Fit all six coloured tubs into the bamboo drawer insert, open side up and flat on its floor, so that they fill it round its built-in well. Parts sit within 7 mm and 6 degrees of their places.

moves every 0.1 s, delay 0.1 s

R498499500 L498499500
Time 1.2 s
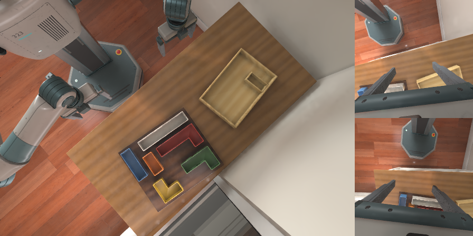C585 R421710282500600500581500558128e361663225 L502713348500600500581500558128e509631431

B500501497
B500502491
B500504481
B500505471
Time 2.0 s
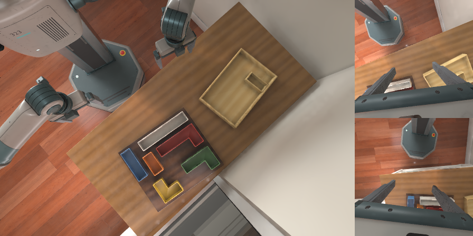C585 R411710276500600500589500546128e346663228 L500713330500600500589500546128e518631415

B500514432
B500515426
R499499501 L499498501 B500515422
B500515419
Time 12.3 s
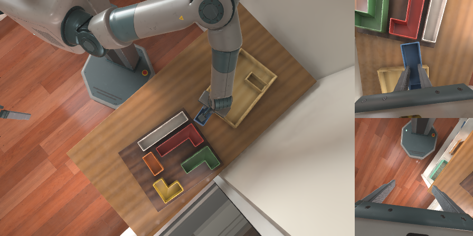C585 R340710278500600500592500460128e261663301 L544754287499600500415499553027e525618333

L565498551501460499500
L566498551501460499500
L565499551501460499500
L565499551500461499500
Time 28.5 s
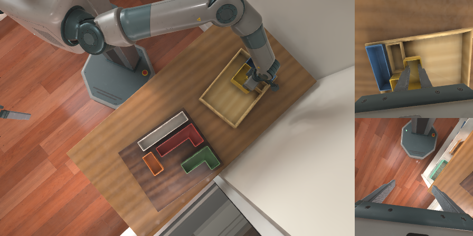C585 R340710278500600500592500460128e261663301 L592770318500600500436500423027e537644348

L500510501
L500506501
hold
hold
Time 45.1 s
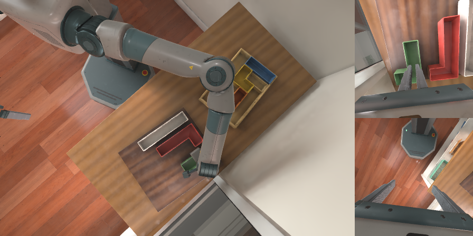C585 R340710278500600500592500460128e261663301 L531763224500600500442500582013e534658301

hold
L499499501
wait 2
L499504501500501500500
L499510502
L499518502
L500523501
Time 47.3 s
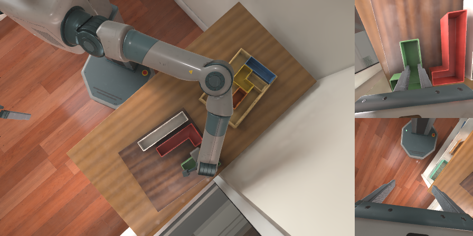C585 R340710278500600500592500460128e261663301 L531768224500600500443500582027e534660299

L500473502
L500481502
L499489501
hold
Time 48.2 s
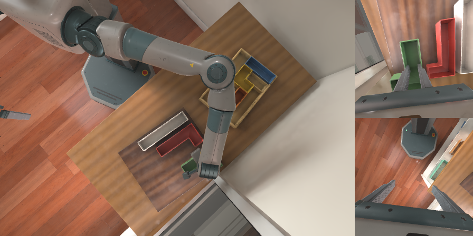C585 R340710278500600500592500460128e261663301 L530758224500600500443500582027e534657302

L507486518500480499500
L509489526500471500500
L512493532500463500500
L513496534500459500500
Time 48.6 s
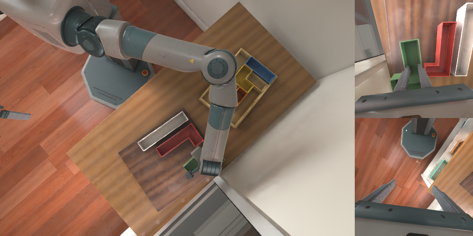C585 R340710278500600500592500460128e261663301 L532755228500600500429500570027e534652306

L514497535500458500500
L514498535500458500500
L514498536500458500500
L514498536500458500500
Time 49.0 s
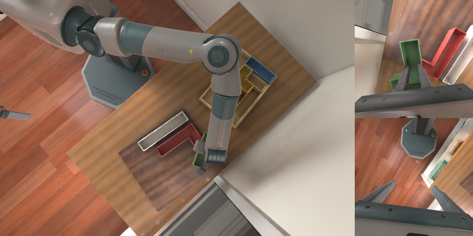C585 R340710278500600500592500460128e261663301 L537754238500600500405500531027e534643312

L514498536500458500500
L514498536500458500500e496481514
L514498536500457500500e495482513
L514498536501457500500e495483512
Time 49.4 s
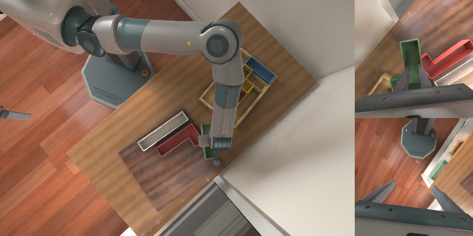C585 R340710278500600500592500460128e261663301 L541754250500600500401500484027e532635317

L514499536501458500500
L514498535500458500500
L514498535500458500500
L514498536500458500500
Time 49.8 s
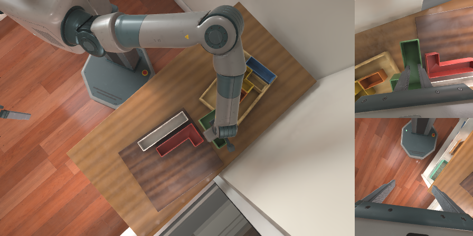C585 R340710278500600500592500460128e261663301 L546755261500600500420500440027e530629322

L514498536500458500500
L514499536501458500500
L514498535501458499500
L514498536501458499500e494489504
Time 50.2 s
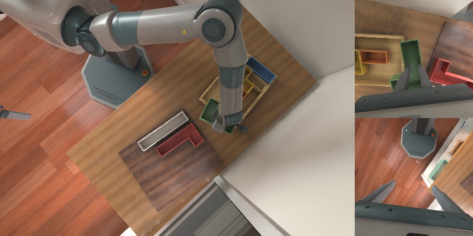C585 R340710278500600500592500460128e261663301 L551754272499600500457499410027e528623325

L514498536500458499500e495490506
L514499536500458500500
L514501536500458500500
L514504535500458500500
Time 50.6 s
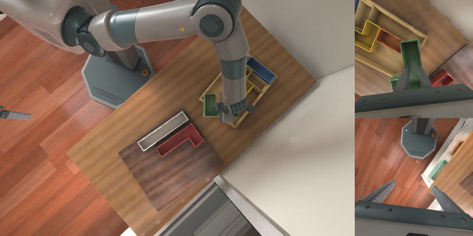C585 R340710278500600500592500460128e261663301 L555755283500600500504500400027e526620327

L514507535500458500500
L514510535500458500500
L513510532500462500500
L511509528501467500500
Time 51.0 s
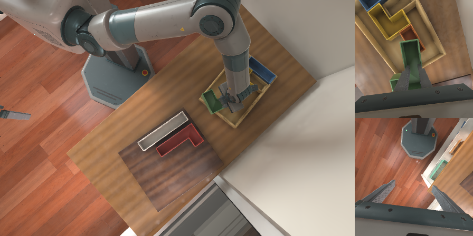C585 R340710278500600500592500460128e261663301 L560757294500600500550500413027e525619327

L508507521501476500500
L505504515501483500500
L502502509
L501500505500496499500
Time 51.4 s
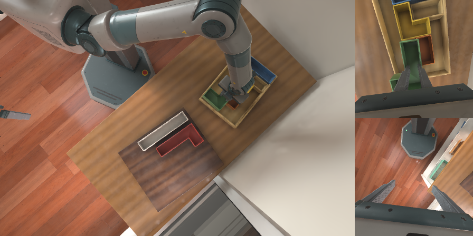C585 R340710278500600500592500460128e261663301 L563760302499600500574500433027e526620327

hold
hold
L500498501500500500500
hold
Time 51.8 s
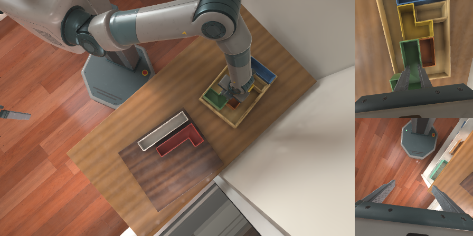C585 R340710278500600500592500460128e261663301 L564760303500600500577500436027e526620327

hold
L499499501
L499500501
L498501501499500500500
L498503501
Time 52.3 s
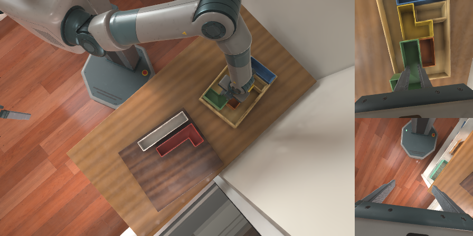C585 R340710278500600500592500460128e261663301 L564760303500600500577500436027e526620327

L499505501
L500507501
L501507501
L502507501
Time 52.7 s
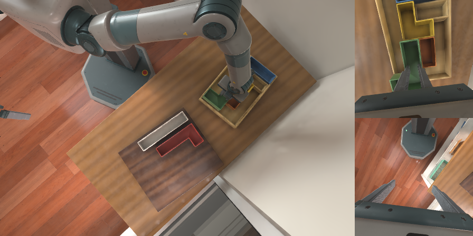C585 R340710278500600500592500460128e261663301 L563762303500600500577500436027e527621327

L503505502
L503505502
L502506502
L500510501
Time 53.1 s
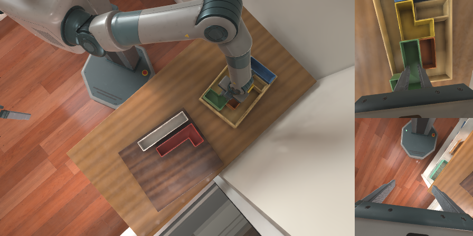C585 R340710278500600500592500460128e261663301 L564765303500600500577500436027e528623326

L499513500
L498516500e507514497
L498516500
L498515501
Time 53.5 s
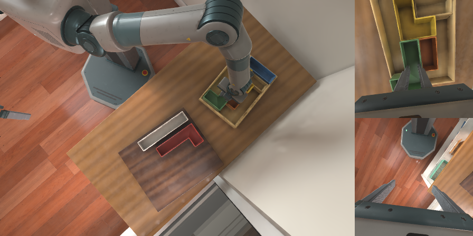C585 R340710278500600500592500460128e261663301 L564769302500600500577500436027e530627325

L499512501
L499508501
hold
L499501501
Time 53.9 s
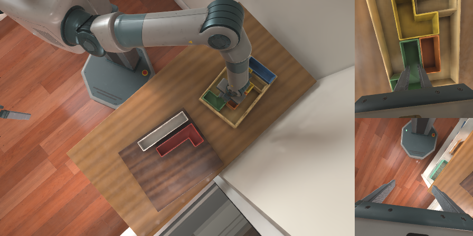C585 R340710278500600500592500460128e261663301 L564773302500600500577500436027e531630324

hold
hold
L499500501500500500490
L499499501500500500490
L499497501500500500490
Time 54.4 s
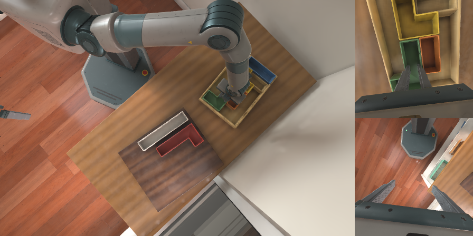C585 R340710278500600500592500460128e261663301 L564774302500600500577500436017e531630324

L499494501499500500496
L499487501
L499481501
L500474501
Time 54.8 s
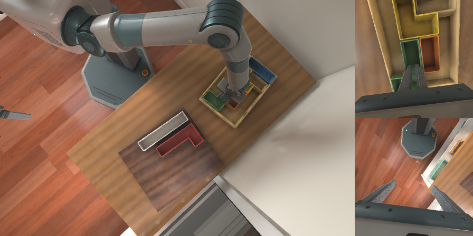C585 R340710278500600500592500460128e261663301 L564772302500600499577500436013e531629325

L499471500
L494473496
L487476489500501500500
L473480477500503500500
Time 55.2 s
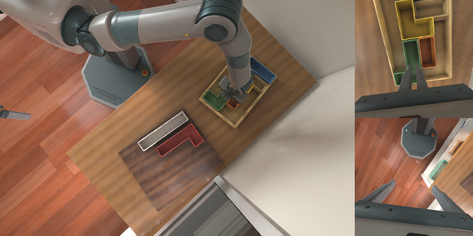C585 R340710278500600500592500460128e261663301 L563763301500600499577500436013e528623326

L460481465500506500500
L449487455500507500500e479481462
L444492451500508500500
L442497449500508501500
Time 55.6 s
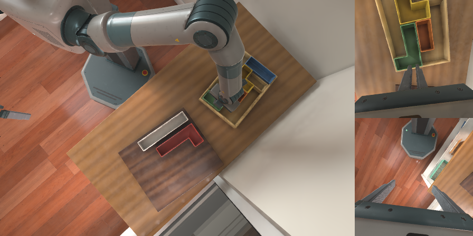C585 R340710278500600500592500460128e261663301 L551758290501600500573499432013e522616318

L442499449500508501500
L441501449500507501500
L441502449500507501500
L441506449499507501500
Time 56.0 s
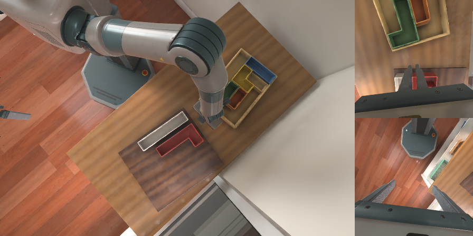C585 R340710278500600500592500460128e261663301 L532758273500600501567500425013e513612301

L442509449499508501500
L447511454499507501500
L454510460499506500500
L465507471499504500500
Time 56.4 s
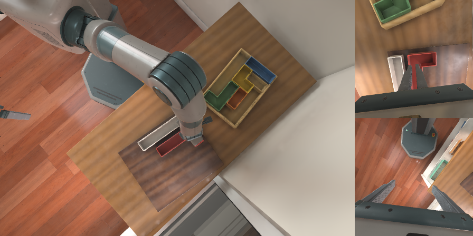C585 R340710278500600500592500460128e261663301 L514761257500600501560500420013e503613283

L476504480499503501500
L486502490
Le502504498
hold
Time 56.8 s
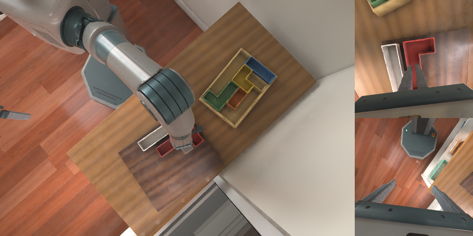C585 R340710278500600500592500460128e261663301 L506763250500600500558500418013e496614275

hold
hold
hold
L500504501500500499500
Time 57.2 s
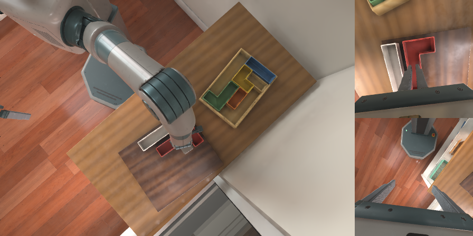C585 R340710278500600500592500460128e261663301 L506763250499600500558500418013e497615275

L500511501
L500518500
L500523500
L501522501
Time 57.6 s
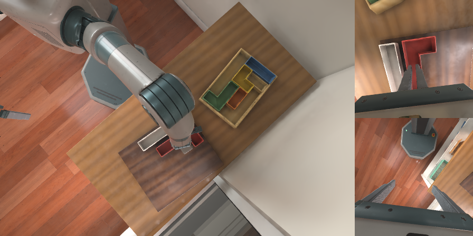C585 R340710278500600500592500460128e261663301 L506767249500600500558500418013e497617273

L500518501
L499511501
L499505501499500500517
hold
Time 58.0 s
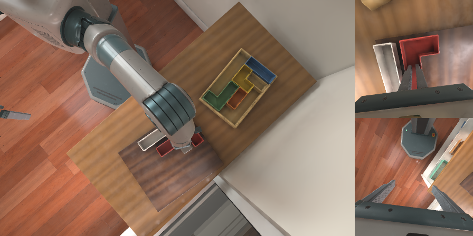C585 R340710278500600500592500460128e261663301 L506773249500600500558500418013e498623269

hold
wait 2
L500495501500500500500
L500489502
L500479501
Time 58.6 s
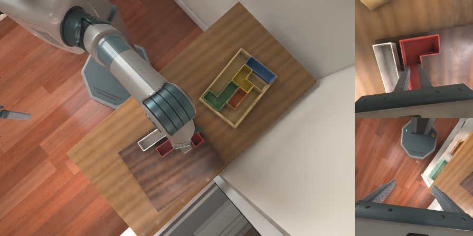C585 R340710278500600500592500460128e261663301 L506773249500600500558500418027e498623269

L499470502
L499465501e496475519
L499466501
L500472501
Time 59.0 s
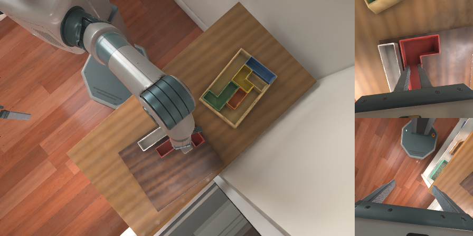C585 R340710278500600500592500460128e261663301 L506766249500600500557500418027e497616273

L500481501
L500489501
hold
hold
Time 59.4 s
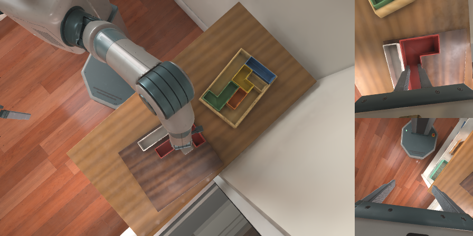C585 R340710278500600500592500460128e261663301 L506759249500600500558500418027e496611278

hold
L504492503500504500500
L509487506500510500500
L520486510500520500500
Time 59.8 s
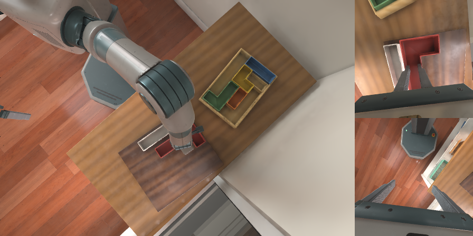C585 R340710278500600500592500460128e261663301 L507757250500600500556500417027e496611278

L529490515500529500500
L536494518500536500500
L540497520500539500500
L541498521500541499500
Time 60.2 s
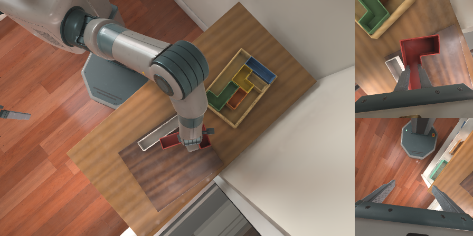C585 R340710278500600500592500460128e261663301 L516754254500600500527500404027e504610288

L541498521500541499500
L541498521500542499500
L541499521500542499500
L542499521500542499500
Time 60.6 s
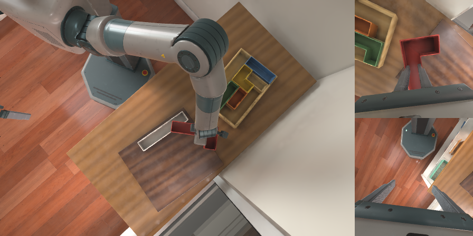C585 R340710278500600500592500460128e261663301 L530754260500600500480500402027e515614302

L542499521500541500500e528522542
L542499521500541500500e526523541
L541499521500541500500e523523538
L541499521500542499500e519523535
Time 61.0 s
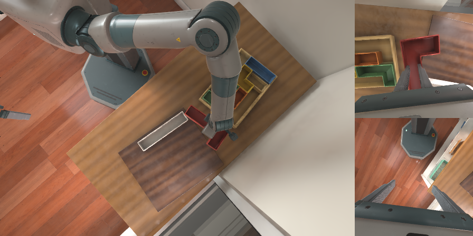C585 R340710278500600500592500460128e261663301 L544754266499600500438499422027e525621317

L541499520500542499500
L541498520500542499500
L541498521500542499500
L541498521500542499500
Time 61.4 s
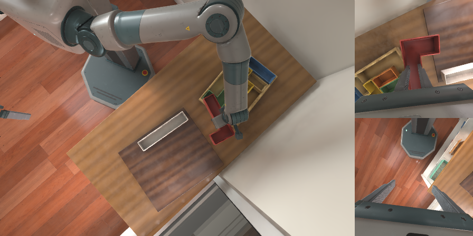C585 R340710278500600500592500460128e261663301 L557754273500600500409500459027e531628329

L541499521500542500500
L541501521500541500500
L541504521500541500500
L541507521500541499500
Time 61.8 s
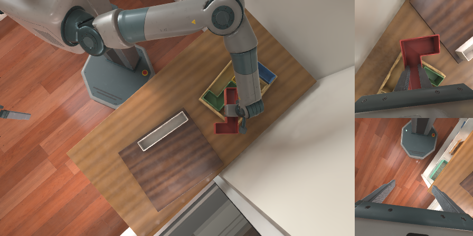C585 R340710278500600500592500460128e261663301 L571755279499600500400499505027e535636337

L541509520500541499500
L537510518500538499500
L532510516500533500500
L524507512500525500500
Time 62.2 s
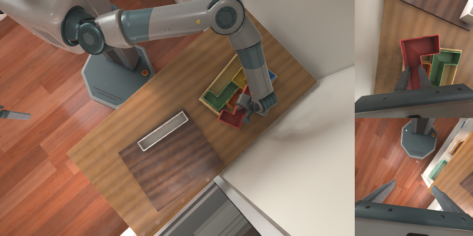C585 R340710278500600500592500460128e260663301 L584758285500600500412500548027e538645342

L516504509500517499500
L508501506500509499500
L503500504
hold
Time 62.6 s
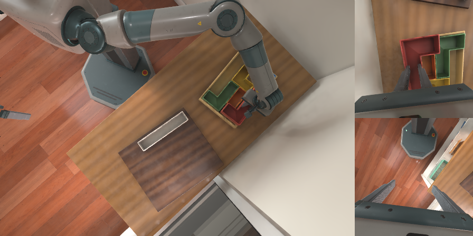C585 R340710278500600500592500460128e260663301 L589760287500600500423500564027e539651343

hold
hold
L500500501
L500501500
L500504500
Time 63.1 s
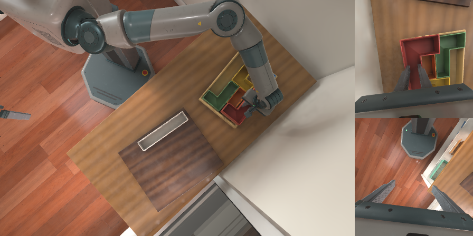C585 R340710278500600500592500460128e260663301 L589760288500600500423500564027e539651343

L499505500
L499507502
L499506503
L499506504
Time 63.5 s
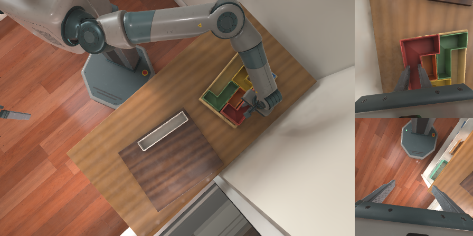C585 R340710278500600500592500460128e260663301 L589763288500600500423500564027e539652342

L499505504e502508502
L499506503e502509502
L499507502e502509500
L499511502e502508495
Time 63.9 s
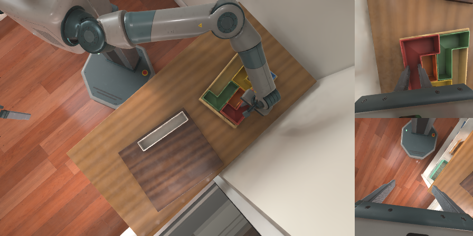C585 R340710278500600500592500460128e260663301 L589765288500600500423500564027e540654343

L499514501
L500516501
L500515501
L500513501
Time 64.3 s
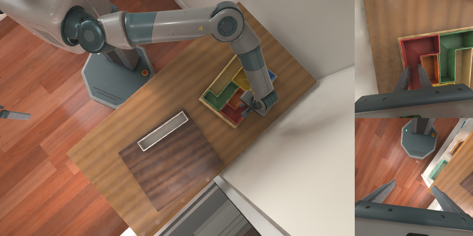C585 R340710278500600500592500460128e260663301 L589770288500600500423500564027e540656342

L499510501
hold
hold
hold
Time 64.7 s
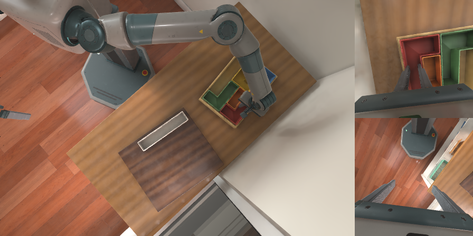C585 R340710278500600500592500460128e260663301 L589773288500600500423500564027e541658340

L499499501499500500490
L499498501499500500490
L499497501499500500490
L500494502500500500496
L500487502
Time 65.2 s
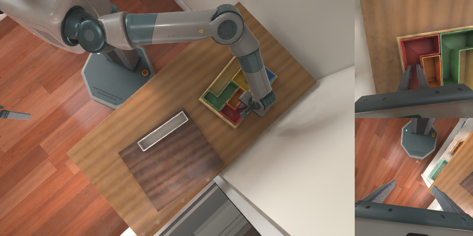C585 R340710278500600500592500460128e260663301 L589773288500600499423500564017e541658341

L500480501
L499474501
L498472501
L492473499500501500500
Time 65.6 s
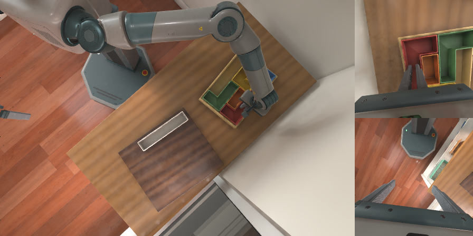C585 R340710278500600500592500460128e260663301 L589768288500600500423500564013e540655342

L482476496
L463479490500503500500
L445482485500504500500e492472507
L432487482500505500500
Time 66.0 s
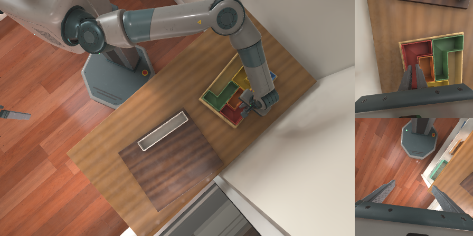C585 R340710278500600500592500460128e261663301 L584761287500600500424500565013e539649344

L425492479499506500500
L422497479500506501500
L421499478500506501500
L421499479500506501500e495486482
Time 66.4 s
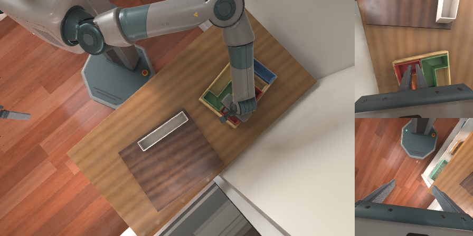C585 R340710278500600500592500460128e261663301 L562758280501600500428501569013e536639344

L421499479500506501500e497491480
L421499479500506501500
L421499479499505501500
L421501478499505501500
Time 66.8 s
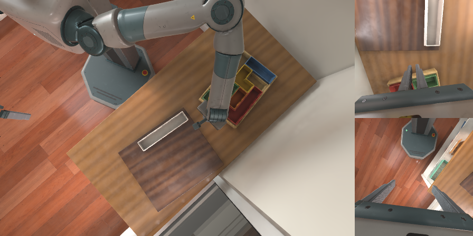C585 R340710278500600500592500460128e261663301 L536758273501600500433500574013e534634338

L421502479499506501500
L421506479500506501500e504522461
L423509480500506501500
L430510481500505501500
